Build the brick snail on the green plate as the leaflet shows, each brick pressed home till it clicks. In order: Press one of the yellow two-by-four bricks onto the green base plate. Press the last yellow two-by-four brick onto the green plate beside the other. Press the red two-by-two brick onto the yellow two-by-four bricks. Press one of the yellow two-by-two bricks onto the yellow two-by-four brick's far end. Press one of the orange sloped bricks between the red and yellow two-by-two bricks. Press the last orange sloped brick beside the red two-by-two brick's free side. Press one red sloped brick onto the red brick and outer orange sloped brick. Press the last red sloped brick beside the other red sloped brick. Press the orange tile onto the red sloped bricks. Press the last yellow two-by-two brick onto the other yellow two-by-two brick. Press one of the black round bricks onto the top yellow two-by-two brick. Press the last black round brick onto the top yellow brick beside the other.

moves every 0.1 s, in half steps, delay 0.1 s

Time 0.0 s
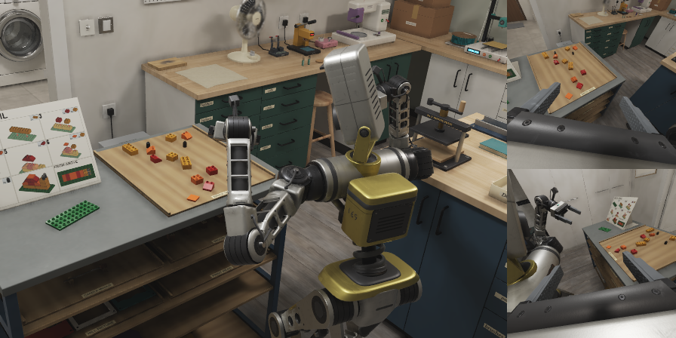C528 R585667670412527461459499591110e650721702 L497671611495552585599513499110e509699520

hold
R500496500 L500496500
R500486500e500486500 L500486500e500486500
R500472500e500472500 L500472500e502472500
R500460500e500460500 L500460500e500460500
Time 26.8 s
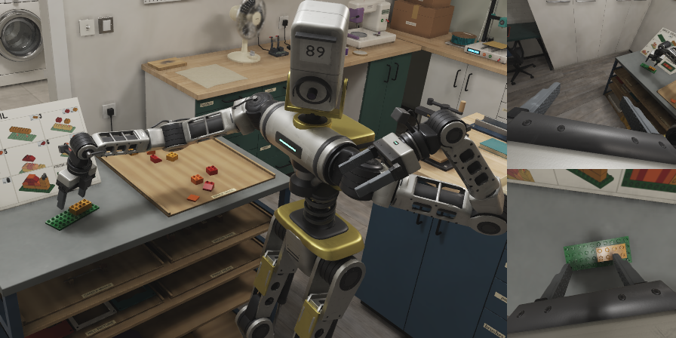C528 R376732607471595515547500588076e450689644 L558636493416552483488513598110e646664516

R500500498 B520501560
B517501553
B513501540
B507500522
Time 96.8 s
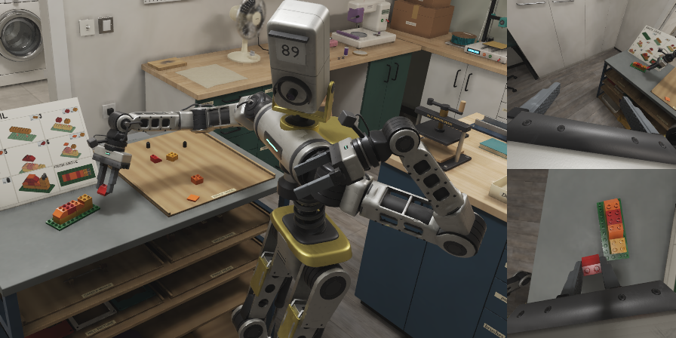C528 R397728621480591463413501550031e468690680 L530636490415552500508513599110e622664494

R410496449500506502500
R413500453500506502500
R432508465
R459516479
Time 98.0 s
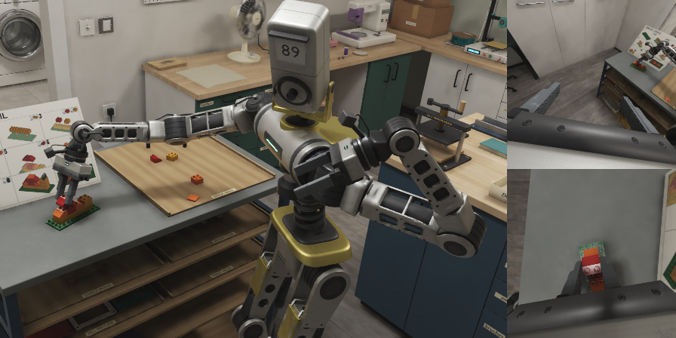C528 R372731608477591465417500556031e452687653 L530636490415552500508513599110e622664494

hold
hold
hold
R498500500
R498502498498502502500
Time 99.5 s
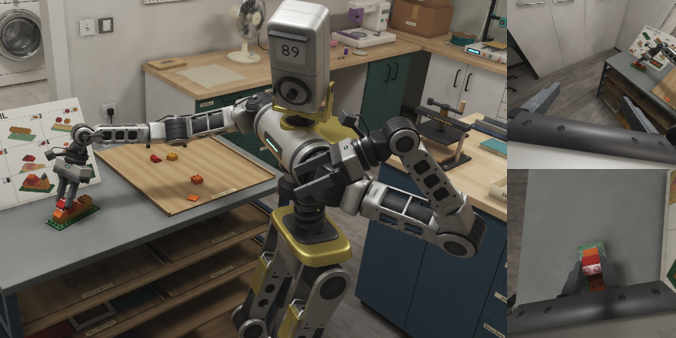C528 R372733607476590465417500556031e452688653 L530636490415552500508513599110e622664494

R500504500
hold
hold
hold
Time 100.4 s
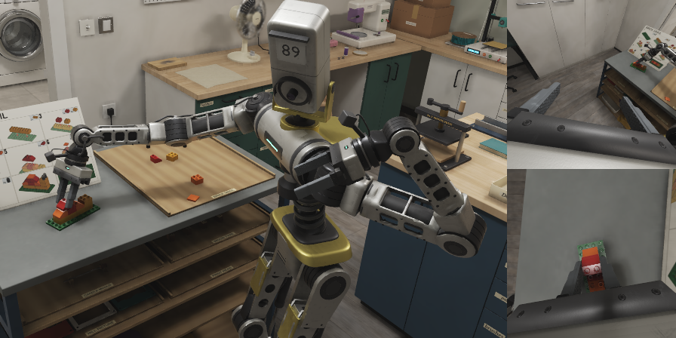C528 R372734607476591465417500556031e452688653 L530636490415552500508513599110e622664494

R504532504504500496500
R504534504
hold
hold
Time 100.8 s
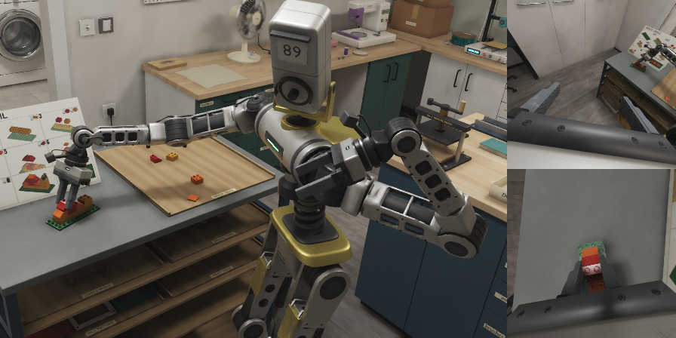C528 R372735607476591465417500556031e452688652 L531636490414552501508513599110e622664494

R502518502502500498500
R500506500502500500513
R500502500
hold
hold
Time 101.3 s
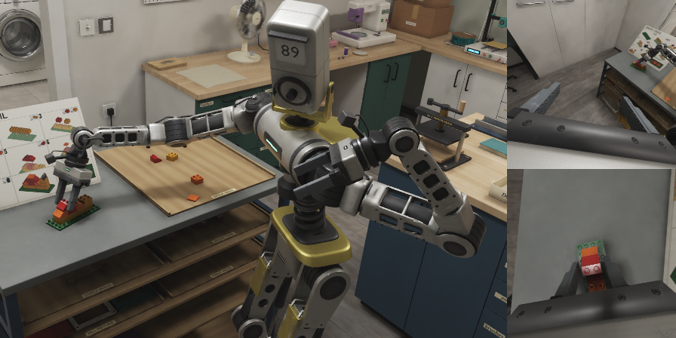C528 R372735608477591466417500556044e452689653 L530636490415552500508513599110e622664494

R500496500
R500484502
R503470508
R516460531498502500500
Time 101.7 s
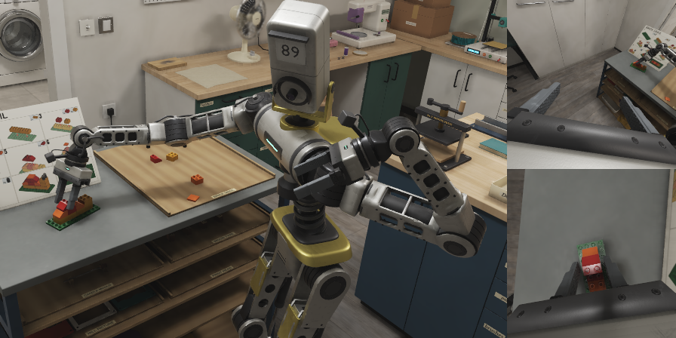C528 R372734608476591466417500556044e452688653 L530636490415552501508513599110e622664494

R530462560498504500500
R542476583500506500500e540510583
R547492592500506500503
R549502594500506500500
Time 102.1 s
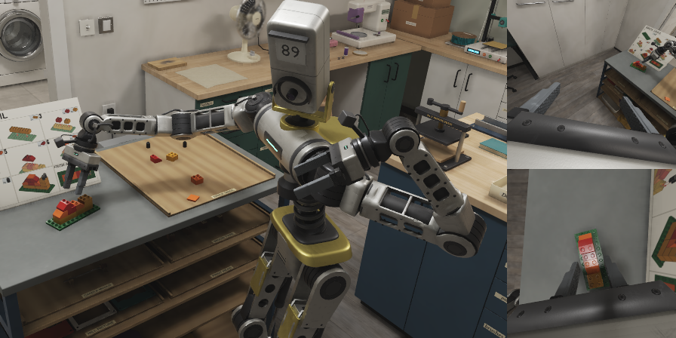C528 R378726619475591466419500558044e457688666 L530636490415552501508513599110e622664494

R549504594500508500500
R551504596500508498500
R551504596500506498500
R549504596500506500500
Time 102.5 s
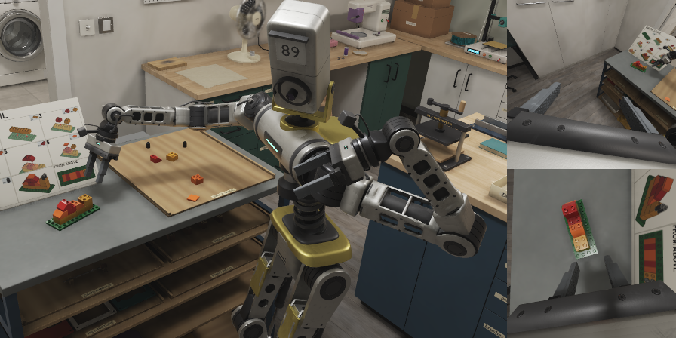C528 R389727639473591468422499563047e470686684 L530636490415552501508513599110e622664494

R549504596498506500503
R549504596498506498500
R551504596500506498500
R549502590500506500500
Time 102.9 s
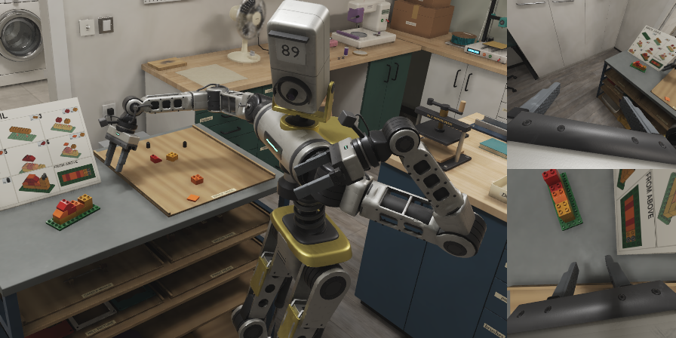C528 R400727660472591468425500566050e484674700 L530636490415552501508513599110e622664494

R548502588500506500500e521352508
R547502594500508500500e520400498
R547500600500510500503e530438500
R551502600500508498500
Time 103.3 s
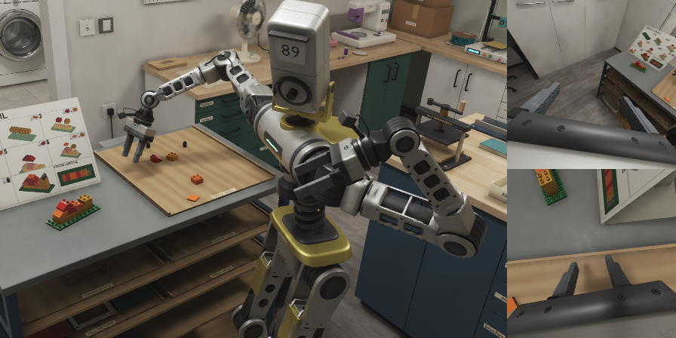C528 R410728680470591470428500570050e490645703 L530636489415552501508513599110e622664494

R551504596500506498504
R549508592500506500500
R546512586500506500500
R533520563
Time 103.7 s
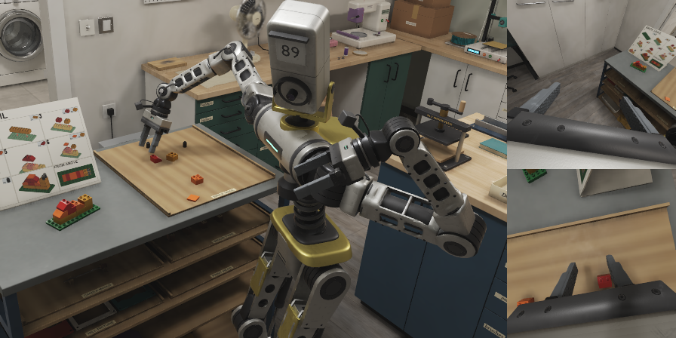C528 R421729701468591471433500574054e497639704 L530636490415552500508513599110e622664494

R518524533502504498500
R507518513
hold
R502502500500500500500
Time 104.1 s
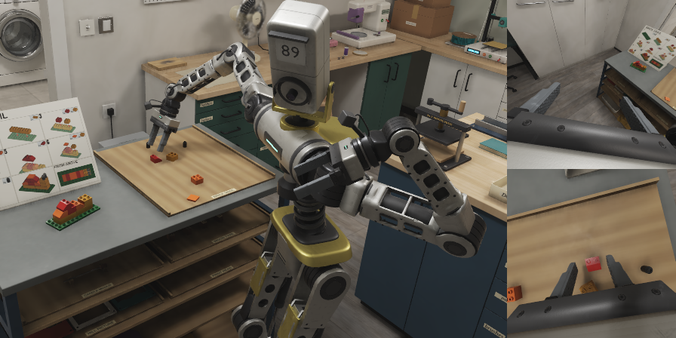C528 R425733710468591473435500576054e498641705 L530636490415552501508513599110e622664494

hold
hold
R498510500
R500522500
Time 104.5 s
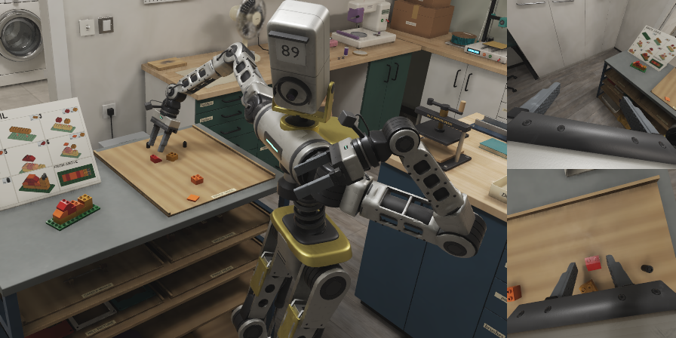C528 R426733710468591473435500576054e498641705 L530636490415552500508513599110e622664494

R500538498500498500500
R500546498
R500540498
R500526502
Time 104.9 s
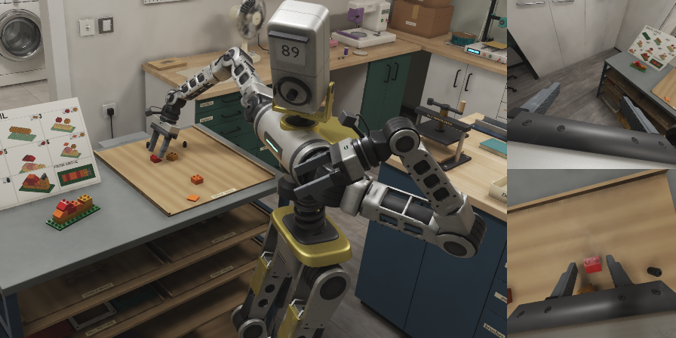C528 R426740709468591472434500575054e496646705 L530636490415552501508513599110e622664494

R500512500
hold
hold
R500500500500500500460
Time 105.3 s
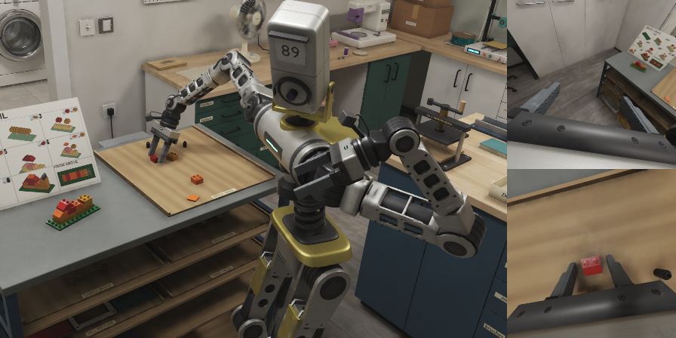C528 R426744710468591473434500575054e495648705 L530636490415552500508513599110e622664494

R500500502500500500460
R500500502500500500460
R500500500500500500490
R500500500500500500490
R500500500500500500490
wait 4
R500486500
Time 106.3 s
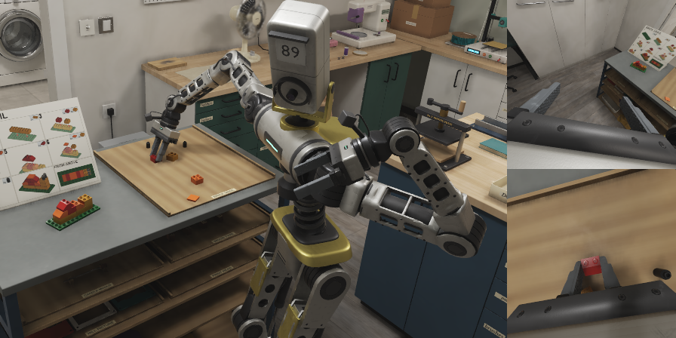C528 R426744710468591473434500575031e495648705 L530636490415552500508513599110e622664494

R500468498
R493448485500498500500
R484438467500494500500
R470452440498494500500
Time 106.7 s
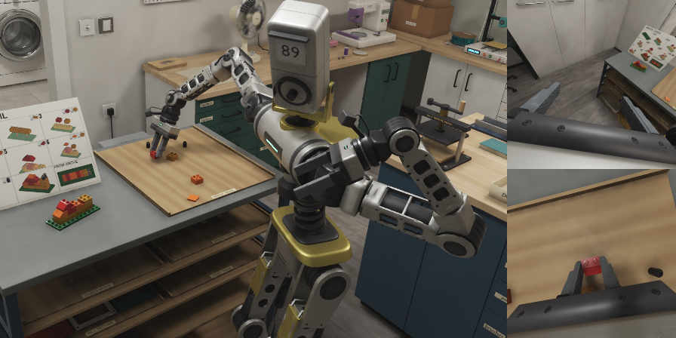C528 R425737709468591472434500575031e497644705 L530636490415552500508513599110e622664494

R460472419498494500500
R453486408500492500500
R451490406500492500500
R451494404498494500500
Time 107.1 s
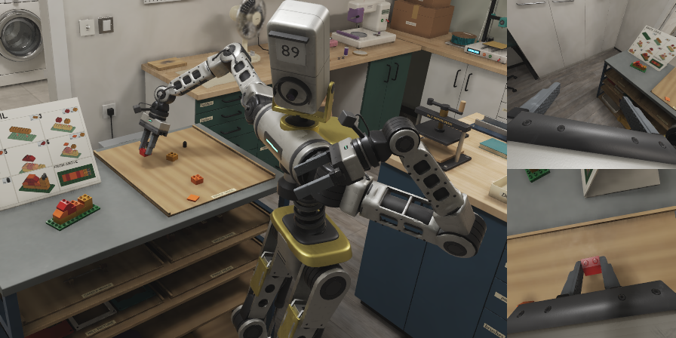C528 R417730693470591471430500571031e494642704 L530636490415552500508513599110e622664494

R451494404498494500500
R453494404500492500500
R453494408500492502500
R451492410500494502500e468646474
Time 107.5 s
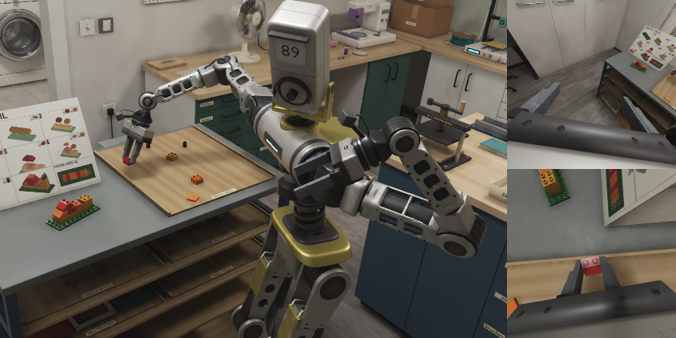C528 R407729672473591469426501567031e488654703 L530636490415552500508513599110e622664494

R447492410500496502500
R447492406502494502500
R451494404502492500500
R453492404500492500500
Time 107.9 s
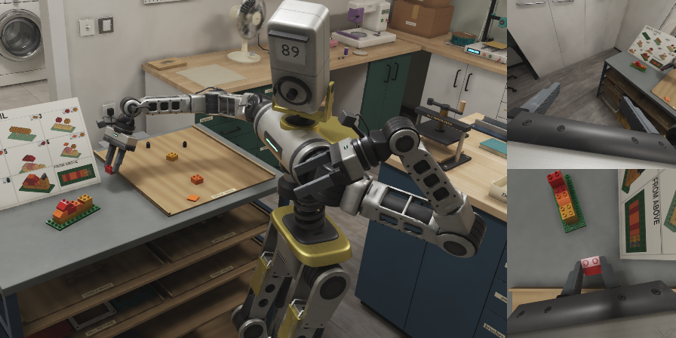C528 R396727652473591467423500564031e479681694 L530636490415552501508513599110e622664494

R453492406500494502500
R451494406500494502500
R451494406500494500500
R455498408500494500500
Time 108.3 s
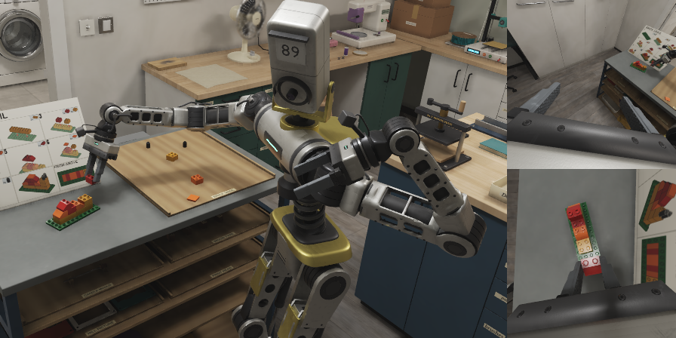C528 R386726632475591466420500560031e465688678 L530636490415552500508513599110e622664494

R458502417500494502500
R470510442500496502500
R482516469
R493514489
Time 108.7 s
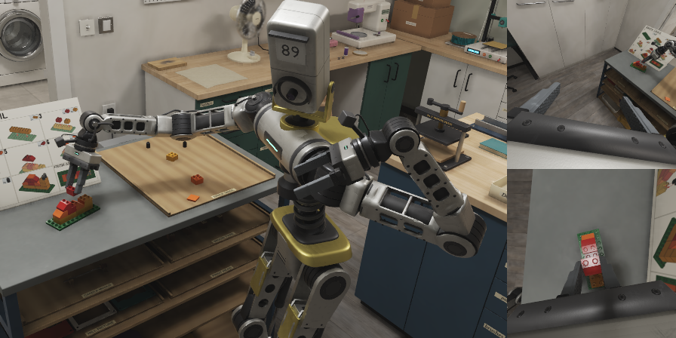C528 R377726615476591465417500556031e455688662 L530636489415552500508513599110e622664494

hold
R500500500500498500500
hold
R500500500500500500500
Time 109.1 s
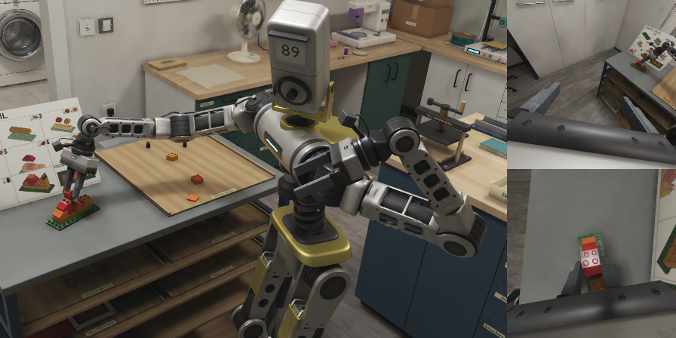C528 R376728613476591465417500556031e455688660 L530636490415552500508513599110e622664494

hold
hold
R502504502
R502510504
R502516502
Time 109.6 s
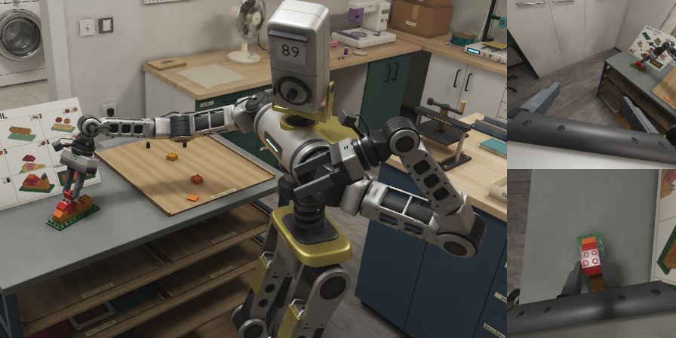C528 R376728613476591465417500556031e455688661 L530636490415552500508513599110e622664494

R500518500
R498516498
R498514498
R500508500
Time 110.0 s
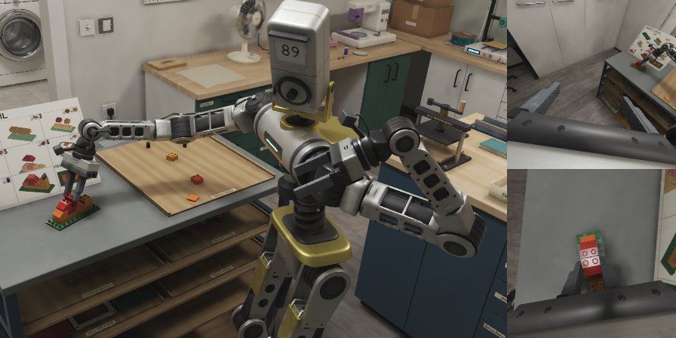C528 R376732614476591465417500556031e455690660 L530636490415552500508513599110e622664494

hold
hold
R500500500
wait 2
R500504500
R500510500
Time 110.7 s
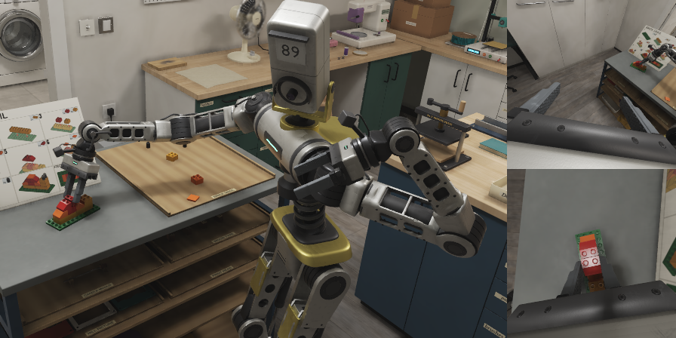C528 R376733613476591465417500556031e455690660 L530636490415552500508513599110e622664494

R502518500500502498500
R504524502502502496500
R504530502
R504532502502500494500
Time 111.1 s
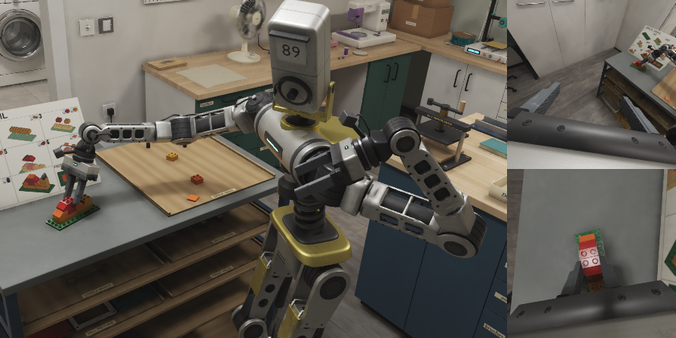C528 R376734614476591465417500557031e456690660 L530636490415552500508513599110e622664494

hold
R506534502
hold
hold
R502518500502500496500
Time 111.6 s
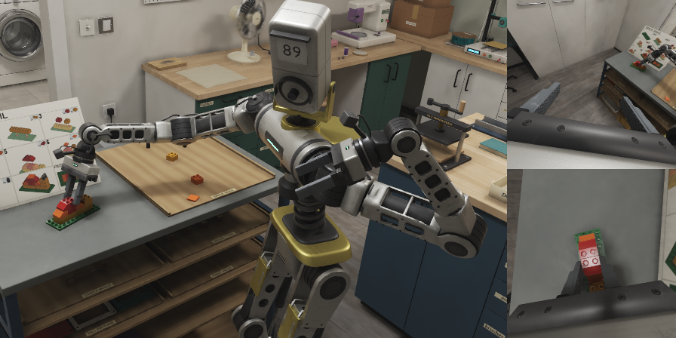C528 R376734614476591465417500557031e456690660 L531636489414552501508513599110e622664494

R500506500500500498513
R500502500
R500500498500500500500
hold
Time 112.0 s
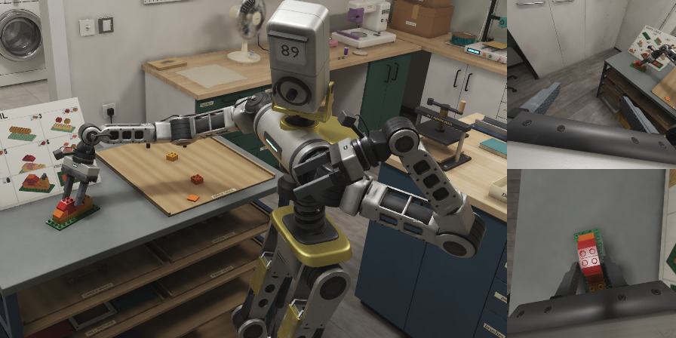C528 R376735614476591465418500557044e456691660 L530636490415552500508513599110e622664494

hold
hold
hold
Re498490506
Re493476514
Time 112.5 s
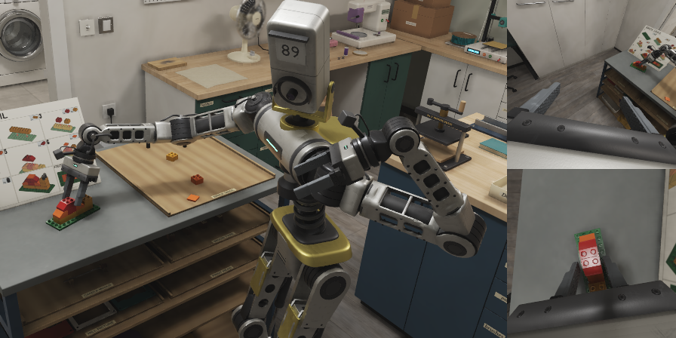C528 R376735613476591465417500556044e456690660 L530636490415552501508513599110e622664494

Re493468519
Re493466518
Re493466516
Re491466511
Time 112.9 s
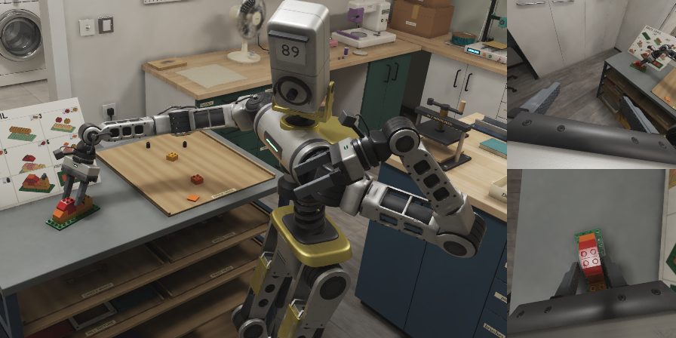C528 R376735613476591465418500557044e454685663 L530636490415552500508513599110e622664494

Re491470507
Re493468508
Re492466505
Re492466503
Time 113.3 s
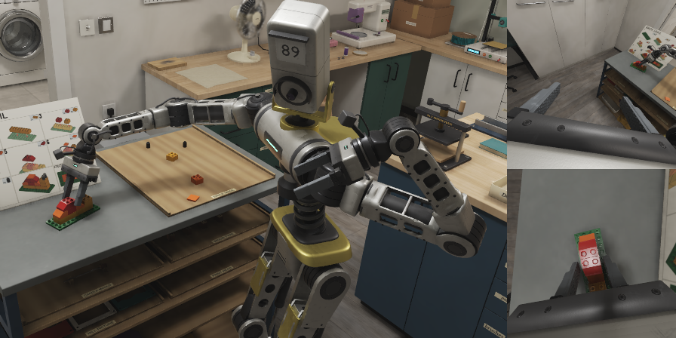C528 R376735613476591465418500557044e453677666 L530636490415552500508513599110e622664494

Re492464501
R500500500e494468500
Re494472498
Re494468496
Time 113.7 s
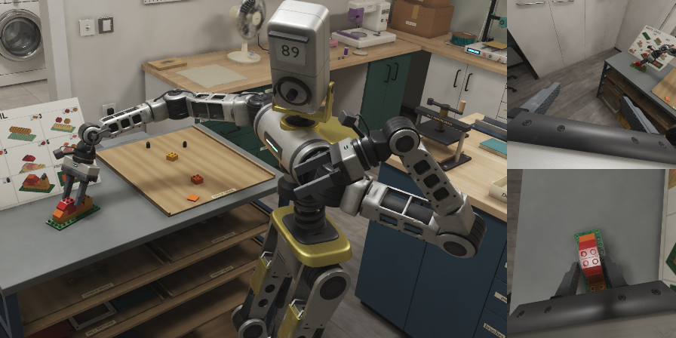C528 R376735613476591465418500557044e451670666 L530636490415552501508513599110e622664494

Re491466491
Re493470491
Re495470492
Re493470489
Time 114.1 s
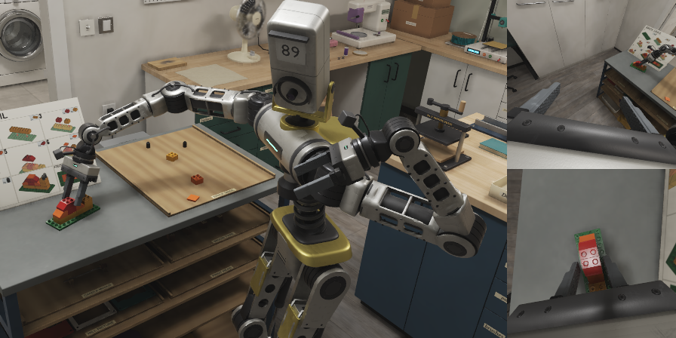C528 R376735613476591465418500557044e450663665 L530636490415552500508513599110e622664494

Re493474489
hold
hold
hold
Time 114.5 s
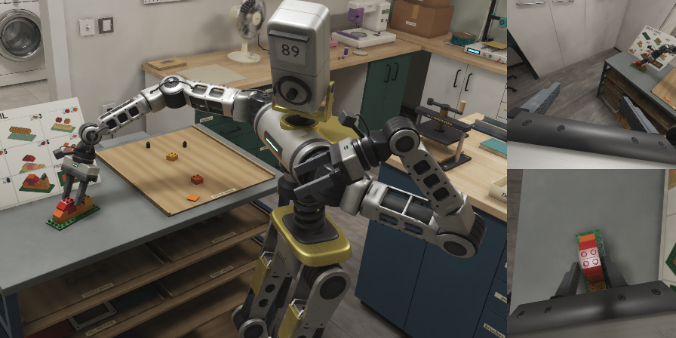C528 R376735613476591465417500557044e449658663 L530636490415552501508513599110e622664494

hold
R502484502
R510468505
R537460515500496500500
R568464525502494498503
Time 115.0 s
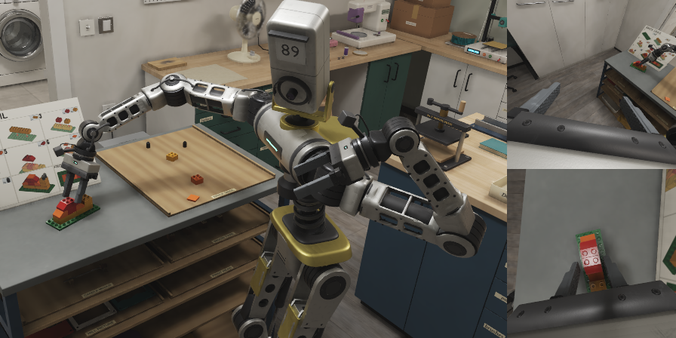C528 R377731614476591465418500557044e450656665 L530636490415552500508513599110e622664494

R590480533502494498500
R602496536502492498500e558498585
R606504536500492498500
R604504536500492498500
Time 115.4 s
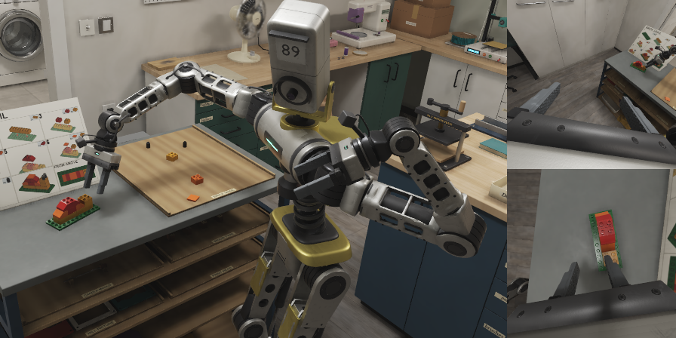C528 R395727620478591465415500553047e460652681 L530636490415552501508513599110e622664494

R605506538502492498500
R605506538502492498503
R605506538502492498500
R603506538502492498500
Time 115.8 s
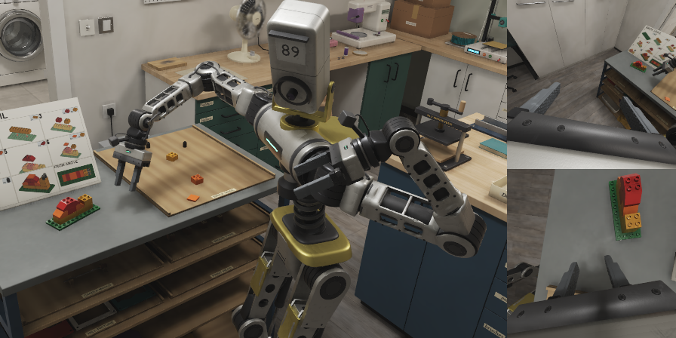C528 R417728628481592465412500548050e476656697 L530636490415552501508513599110e622664494

R603506540502492498500
R605506540502492498500
R605506538502492498500
R603508538502492498504e619532519
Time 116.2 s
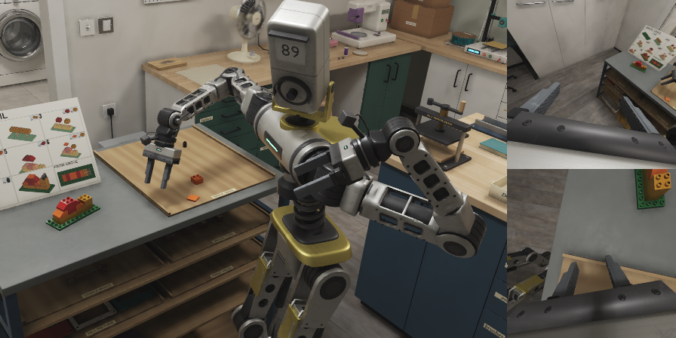C528 R440729636483592465410500543050e498663707 L530636490415552501508513599110e622664494

R600510536502492498500
R594514533500494498500
R566520525500494498500
R535524513
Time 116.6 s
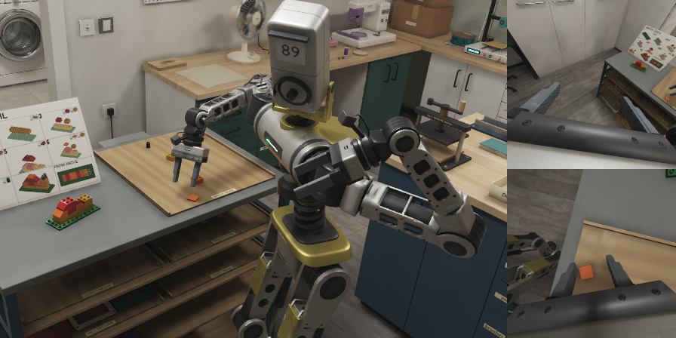C528 R461731644485593465407500538054e524668709 L530636490415552500508513599110e622664494

R514518505
hold
hold
hold
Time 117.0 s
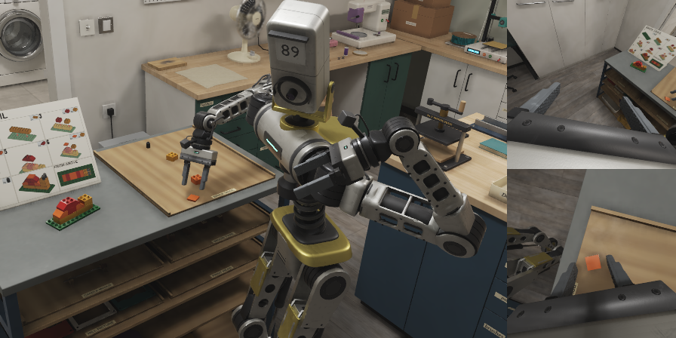C528 R466734646486593465407500536054e529667709 L530636490415552500508513599110e622664494

R500510500e494506498
R500524500502500500500e492504501
R500538500e482502501
R500546500e474494502
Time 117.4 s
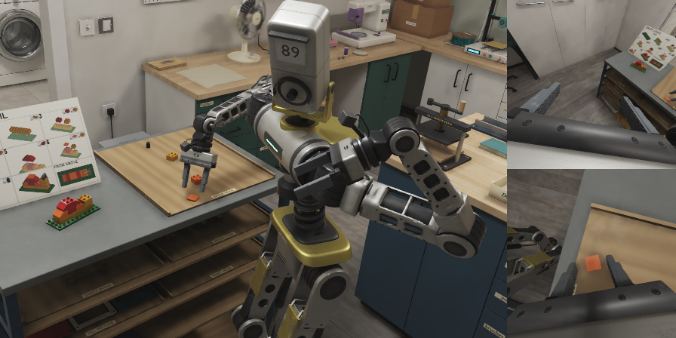C528 R466737646486593466407500536054e528667709 L530636490415552500508513599110e622664494

R500540500e476488504
R500526500e478484504
R500512500
hold
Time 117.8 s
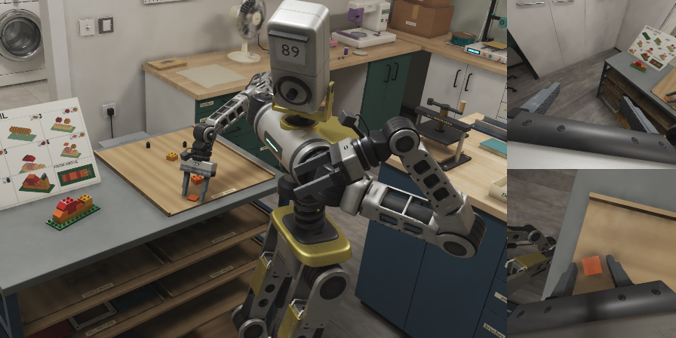C528 R466745646487593466407500536054e523665709 L530636490415552500508513599110e622664494

hold
R500500500500500500460
R500500500500500500460
R500500500500500500460
R500500500500500500490
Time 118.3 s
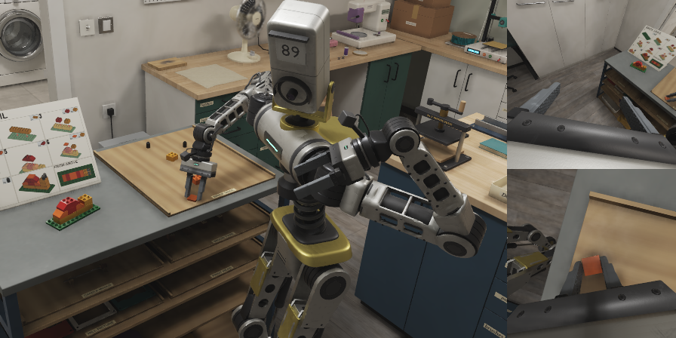C528 R467745646487593465407500536031e522665709 L530636490415552500508513599110e622664494

R500500500500500500490
R500500500500500500490
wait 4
R500484500e502490500
R498464500e508484501
R492440497500502500500e516486501
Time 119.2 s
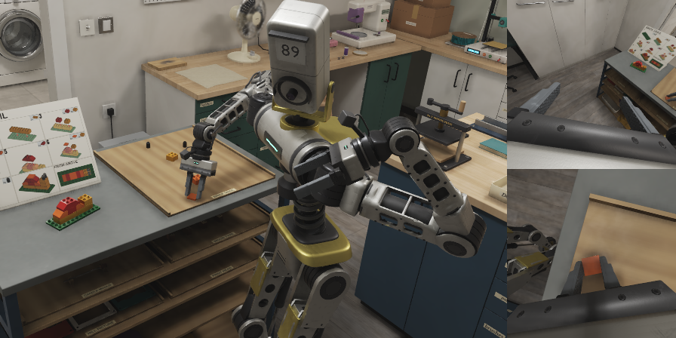C528 R466742646487593466407500536031e523664709 L530636490415552501508513599110e622664494

R481426493500504500500e508496501
R451436480500506500500e460504501
R422458468500506500500e412504501
R403478463500506500500e382496493
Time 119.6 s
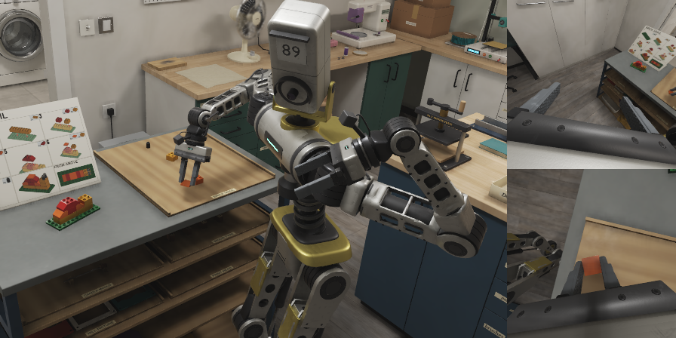C528 R459729643485593466408500539031e521663710 L530636490415552500508513599110e622664494

R397488460500506500500e379490483
R397492458500506500500
R397494460500508502500
R397494460500508502500
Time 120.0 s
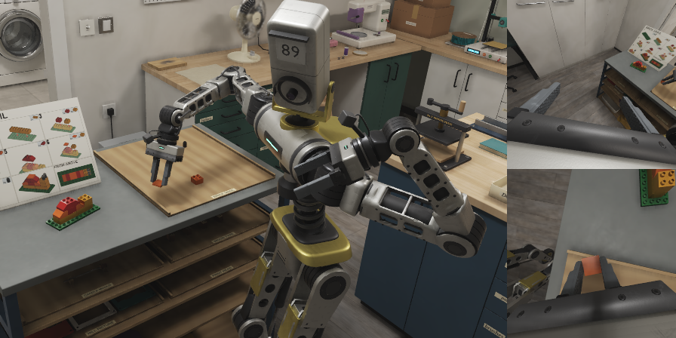C528 R437726634485593467410500543031e495661706 L530636490415552500508513599110e622664494

R397494460500506502500
R397492460500506502500
R397492460500508500500
R397492460500508500500
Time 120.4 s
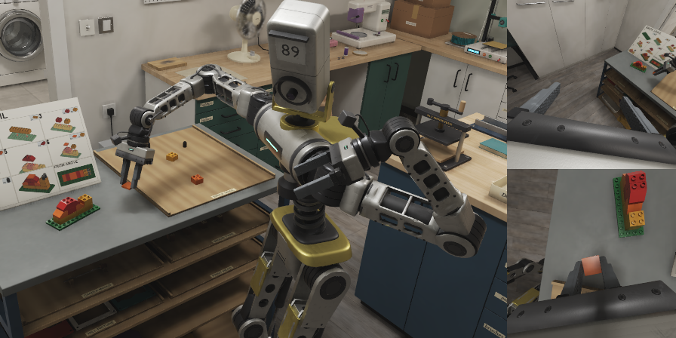C528 R414725626482593468412500548031e475658696 L530636490415552500508513599110e622664494

R397494462500506502500e431490431
R397494462500506502500e435492425
R399494462500506502500e440500419
R401498462500506502500e446504414
